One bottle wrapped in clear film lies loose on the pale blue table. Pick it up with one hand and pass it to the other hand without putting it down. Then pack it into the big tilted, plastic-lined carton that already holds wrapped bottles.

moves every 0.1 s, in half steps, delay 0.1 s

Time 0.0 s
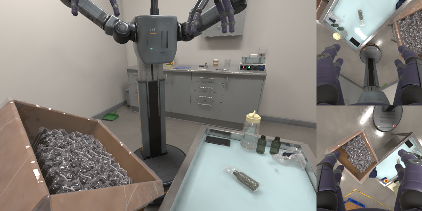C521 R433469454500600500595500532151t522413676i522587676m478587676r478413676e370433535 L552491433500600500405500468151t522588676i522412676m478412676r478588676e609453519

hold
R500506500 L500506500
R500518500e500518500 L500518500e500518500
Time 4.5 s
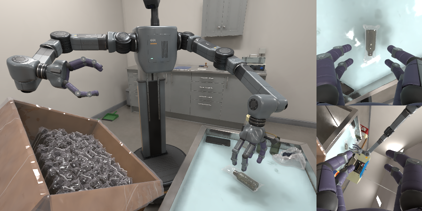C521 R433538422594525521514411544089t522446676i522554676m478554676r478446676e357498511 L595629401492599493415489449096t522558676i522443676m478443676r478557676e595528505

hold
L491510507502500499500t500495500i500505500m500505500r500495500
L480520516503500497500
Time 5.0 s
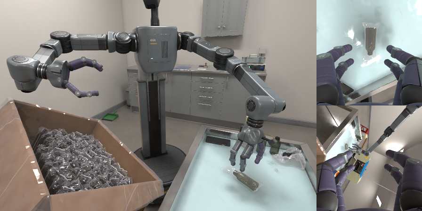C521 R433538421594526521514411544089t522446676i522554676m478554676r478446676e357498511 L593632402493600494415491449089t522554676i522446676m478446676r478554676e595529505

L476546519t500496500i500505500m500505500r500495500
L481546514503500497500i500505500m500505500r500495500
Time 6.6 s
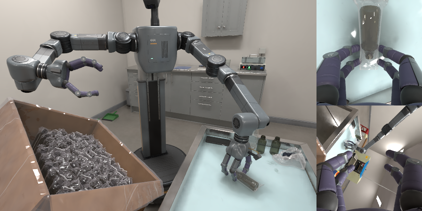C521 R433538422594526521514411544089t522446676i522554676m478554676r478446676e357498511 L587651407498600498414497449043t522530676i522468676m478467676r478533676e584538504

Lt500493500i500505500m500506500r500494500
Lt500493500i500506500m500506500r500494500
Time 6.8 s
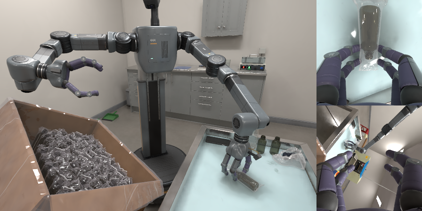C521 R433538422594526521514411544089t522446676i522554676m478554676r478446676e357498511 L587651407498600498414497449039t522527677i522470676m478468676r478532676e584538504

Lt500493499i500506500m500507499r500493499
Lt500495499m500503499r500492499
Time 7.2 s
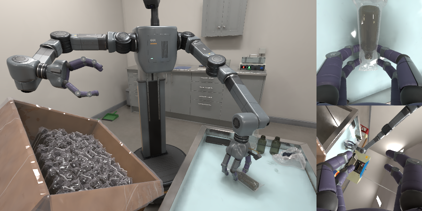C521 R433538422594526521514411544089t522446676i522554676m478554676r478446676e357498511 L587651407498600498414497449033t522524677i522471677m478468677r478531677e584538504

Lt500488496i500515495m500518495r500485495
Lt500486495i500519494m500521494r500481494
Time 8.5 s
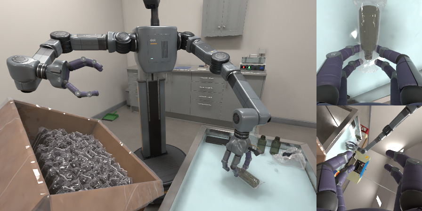C521 R433538421594525521514411544089t522446676i522554676m478554676r478446676e357498511 L586644407498600497414497449027t522521676i522474676m478473676r478525675e589535505

L466408512490504517500
L455412519486508525500
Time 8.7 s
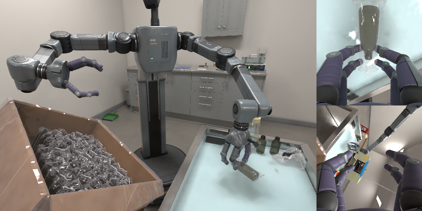C521 R433538421594525521514411544089t522446676i522554676m478554676r478446676e357498511 L583634407494600494414492450027t522521676i522474676m478473676r478525675e598528507

L450420522483510530500
L447428525482510532500
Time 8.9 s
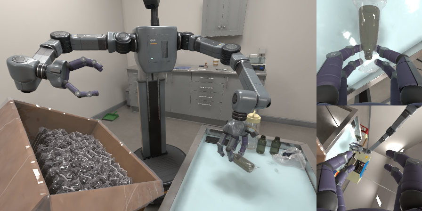C521 R433538421594525521514411544089t522446676i522554676m478554676r478446676e357498511 L577624409485598488413481454027t522521676i522474676m478473676r478525675e608523513

L445438526482510532500
L442444524482510532500
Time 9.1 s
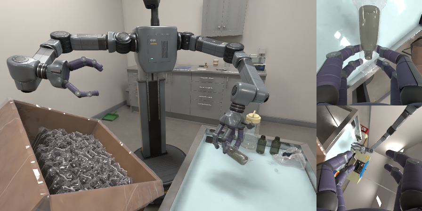C521 R433538422594525521514411544089t522446676i522554676m478554676r478446676e357498511 L571617412473595482414468459027t522521676i522474676m478473676r478525675e615522519

L440448525482510532500
L441452527481510530500
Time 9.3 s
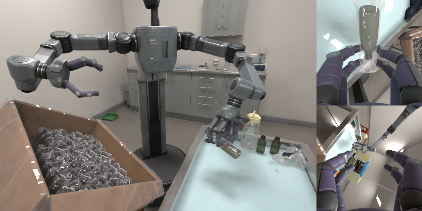C521 R433538422594525521514411544089t522446676i522554676m478554676r478446676e357498511 L564611414462589476417456465027t522521676i522474676m478473676r478525675e620522526

L439456527481510530500
L439456527480510533500
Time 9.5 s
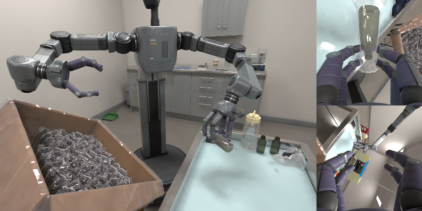C521 R433538421594525521514411544089t522446676i522554676m478554676r478446676e357498511 L557605417452583472421445472027t522521676i522474676m478473676r478525675e623524531

L439458525480510533500
L437460526481510530500
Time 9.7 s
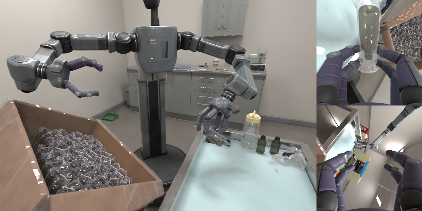C521 R433538422594525521514411544089t522446676i522554676m478554676r478446676e357498511 L550600420442575468427434479027t522521676i522474676m478473676r478525675e626527537

L435462526481510530500
L433464529479510531500
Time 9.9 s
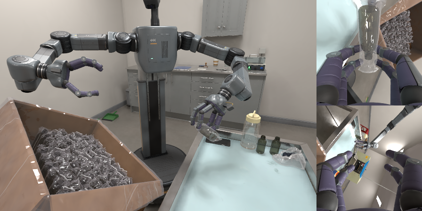C521 R433538422594526521514411544089t522446676i522554676m478554676r478446676e357498511 L543595423433566466434426487027t522521676i522474676m478473676r478525675e627530541

L431464528479510531500
L431464528479508531500e489546528
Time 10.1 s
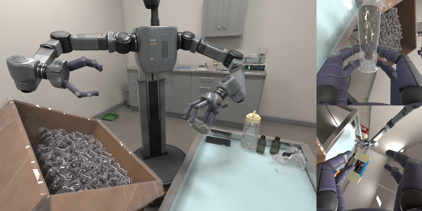C521 R433538421594525521514411544089t522446676i522554676m478554676r478446676e357498511 L535591426425555464442418495027t522521676i522474676m478473676r478525675e627535545

L428466526479508531500e484550525
L425468527481510530500
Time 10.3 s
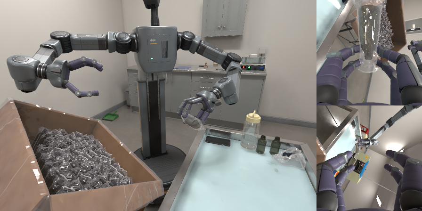C521 R433538422594526521514411544089t522446676i522554676m478554676r478446676e357498511 L527586429418544462452413503027t522521676i522474676m478473676r478525675e626539548

L423466528481510530500
R502500499 L420464526479510531500
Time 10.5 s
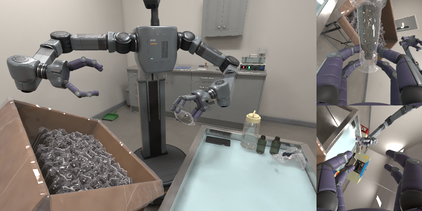C521 R433538422594526521514411544089t522446676i522554676m478554676r478446676e357498511 L518582432413532463462408511027t522521676i522474676m478473676r478525675e624545550

R513502503 L418464527479510531500
R524506506 L416464527481510530500
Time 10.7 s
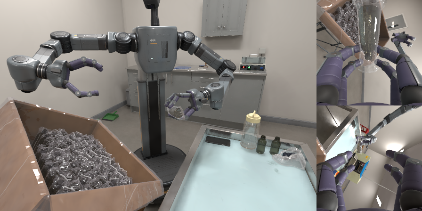C521 R433538422594526521514411544089t522446676i522554676m478554676r478446676e357498511 L510578435408519465473406520027t522521676i522474676m478473676r478525675e620552552

R531508508 L414464526481508530500
R531508508 L409462525481508530500
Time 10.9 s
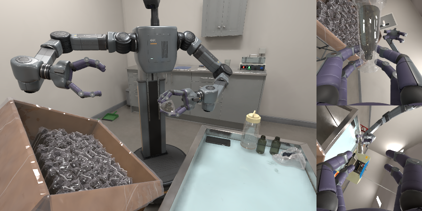C521 R436539422594526521514411544089t522446676i522554676m478554676r478446676e357498511 L500573438406507467484405527027t522521676i522474676m478473676r478525675e614559553

R531508508 L407460524483508528500e432556496
R529508508 L410460521482508526500e433548490
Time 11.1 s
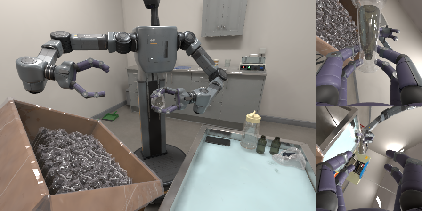C521 R440539423594526522514411544089t522446676i522554676m478554676r478446676e357498511 L490568440405494470496406534027t522521676i522474676m478473676r478525675e607566553

R531508508 L416462519486508523500
R531508506 L421464516488506518500
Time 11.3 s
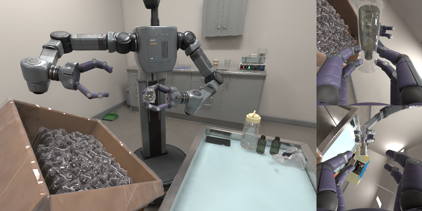C521 R443540424594525522514411544089t522446676i522554676m478554676r478446676e357498511 L480564443405483474505409540027t522521676i522474676m478473676r478525675e600571552

R531506506 L433466512491502513500
R529506507 L444472509496502507500
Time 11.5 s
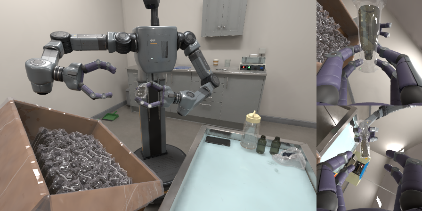C521 R447541425594525522514411544089t522446676i522554676m478554676r478446676e357498511 L472559444406476477512411544027t522521676i522474676m478473676r478525675e593575550

R525506508 L457476508
R520504505 L466482505
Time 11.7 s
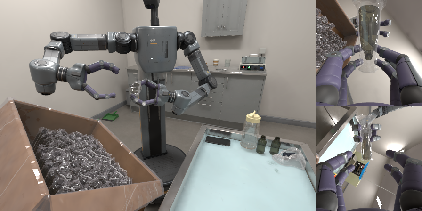C521 R450542425594525522514411544089t522446676i522554676m478554676r478446676e357499510 L466556445406474478514412545027t522521676i522474676m478473676r478525675e588577549

R511502503 L482488503
hold
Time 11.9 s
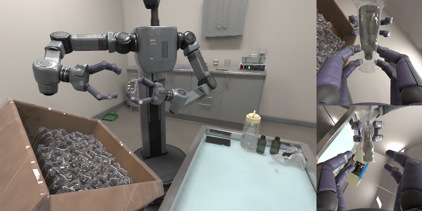C521 R452543426594525521514411544089t522446676i522554676m478554676r478446676e357499510 L463554446406474478514412545027t522521676i522474676m478473676r478525675e586577548

hold
L500500500
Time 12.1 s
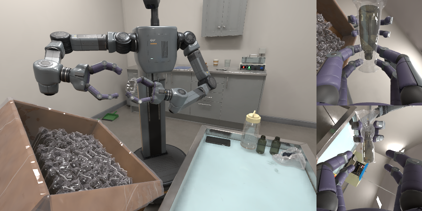C521 R452543426594526521514411544089t522446676i522554676m478554676r478446676e357499510 L463554446406474478514412545027t522521676i522474676m478473676r478525675e586577548

L500500500
hold
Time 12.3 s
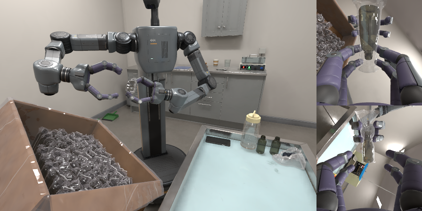C521 R452543426594526521514411544089t522446676i522554676m478554676r478446676e357499510 L463554446406474478514412545027t522521676i522474676m478473676r478525675e586577548

hold
hold
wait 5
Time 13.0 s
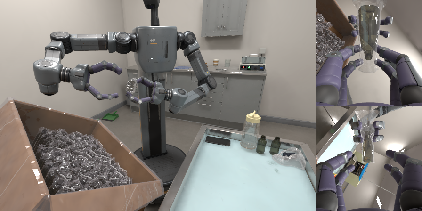C521 R452543426594526521514411544089t522446676i522554676m478554676r478446676e357499510 L463554446406474478514412545027t522521676i522474676m478473676r478525675e586577548

hold
hold
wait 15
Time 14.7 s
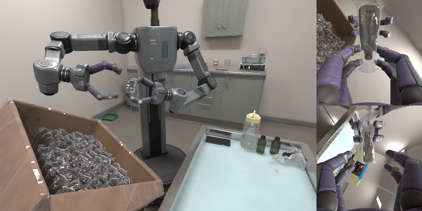C521 R452543426594526521514411544089t522446676i522554676m478554676r478446676e357499510 L463554446406474478514412545027t522521676i522474676m478473676r478525675e586577548

R516504504t500505500i500495500m500495500r500504500
R529508508
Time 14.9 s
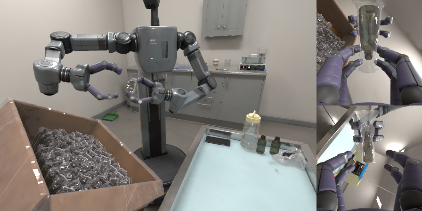C521 R452543426594526521514411544089t522446676i522554676m478554676r478446676e357499510 L463554446406474478514412545027t522521676i522474676m478473676r478525675e586577548

R540510510r500504500
R542510509498500499500t500505500i500495500m500495500r500505500
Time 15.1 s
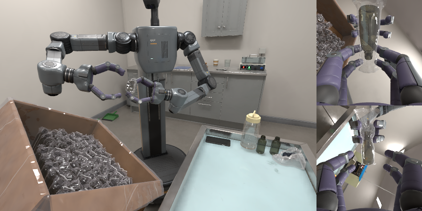C521 R456544427594525521514411544081t522450676i522550676m478550676r478449676e357499510 L463554446406474478514412545027t522521676i522474676m478473676r478525675e586577548

R540510510t500505500i500495500m500495500r500505500
R536510509t500505500i500495500m500495500r500505500
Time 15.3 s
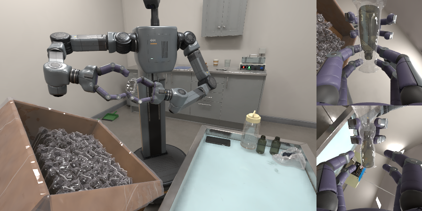C521 R461545428594525521513412545077t522452676i522548676m478548676r478451676e358500509 L463554446406474478514412545027t522521676i522474676m478473676r478525675e586577548

R529508508t500505500i500495500m500495500r500505500
R524506506t500505500i500495500m500495500r500505500
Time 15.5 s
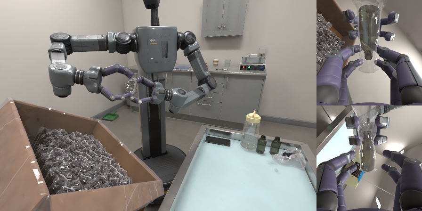C521 R464546429594525521513412545071t522455676i522545676m478545676r478454676e358501508 L463554446406474478514412545027t522521676i522474676m478473676r478525675e586577548

R520504505t500505500i500495500m500495500r500505500
R515504502t500505500i500495500m500495500r500505500
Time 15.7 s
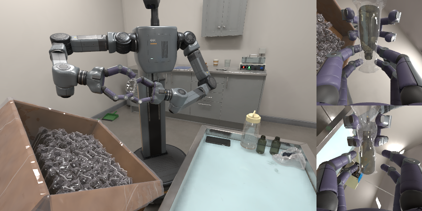C521 R467547429594525521513412545065t522458676i522543676m478543676r478457676e358501508 L463554446406474478514412545027t522521676i522474676m478473676r478525675e586577548

R507502502t500505500i500494500m500494500r500505500
Rt500505500i500494500m500494500r500506500
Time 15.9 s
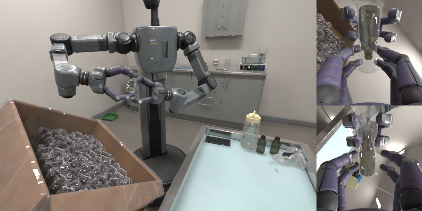C521 R468547430594525521513412545059t522461676i522540676m478540676r478459676e358502507 L463554446406474478514412545027t522521676i522474676m478473676r478525675e586577548

Rt500506500i500494500m500494500r500506500
Rt500506500i500494500m500494500r500506500
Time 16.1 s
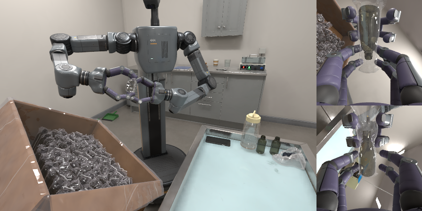C521 R468547430594525521513412545053t522464676i522536676m478536676r478462676e358502507 L463554446406474478514412545027t522521676i522474676m478473676r478525675e586577548

Rt500506500i500494500m500494500r500506500
Rt500506500i500494500m500494500r500506500
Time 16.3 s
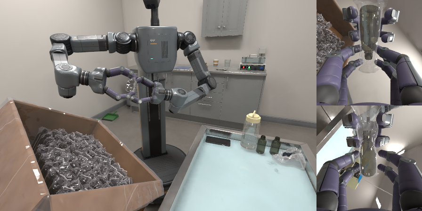C521 R468547430594525521513412545046t522467676i522533676m478533676r478466676e358502507 L463554446406474478514412545027t522521676i522475675m478473676r478525675e586577548

Rt500506500i500494500m500494500r500506500
Rt500507499i500494499m500494499r500506499
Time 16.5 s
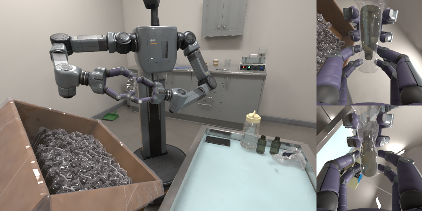C521 R468547430594525521513412545041t522469677i522530676m478530677r478468677e358502507 L463554446406474478514412545027t521521676i522475675m478473676r478525675e586577548

Rt500502499i500494499m500493499r500507499
Rt500502499i500493499m500493499r500507499
hold
Rm500499499r500502499
